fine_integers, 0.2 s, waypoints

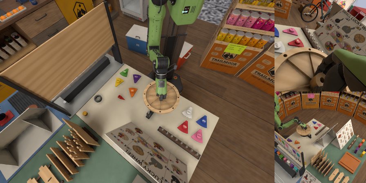R 500 -184 117, 0 0 -100, 99 -11 0, 25, tips 15 26 124, 25 64 125, 6 67 125, -10 42 56. Base. Camera 840 -323 849, -46 -2 -89, 7 100 -6
50018,-18409,11714,-23380,-20938,51,2488,1479,2552,12415,2503,6378,12546,591,6701,12486,-982,4222,5633,0,0,0

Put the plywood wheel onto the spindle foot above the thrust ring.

50045,-18345,11707,-23354,-20974,34,1030,1873,5925,11059,2164,4658,11931,553,5105,11793,-979,4163,5656,1,0,-1
